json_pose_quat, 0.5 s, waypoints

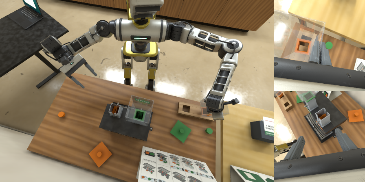R 401 -255 378, 41 58 -71, 82 -58 0, 78. L 507 478 208, 7 57 -82, 100 -5 5, 3. Base. Camera 683 8 933, -38 -2 -92, -5 100 -1
{"right": {"position": [0.401, -0.255, 0.378], "rotation": [0.176, -0.820, -0.426, -0.340], "gripper": 0.078}, "left": {"position": [0.507, 0.478, 0.208], "rotation": [0.189, -0.688, -0.661, -0.232], "gripper": 0.003}, "base": [0.000, 0.000, 0.000]}

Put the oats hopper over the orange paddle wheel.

{"right": {"position": [0.401, -0.256, 0.378], "rotation": [0.176, -0.822, -0.420, -0.343]}, "left": {"position": [0.473, 0.377, 0.219], "rotation": [0.168, -0.485, -0.835, -0.199], "gripper": 0.000}}
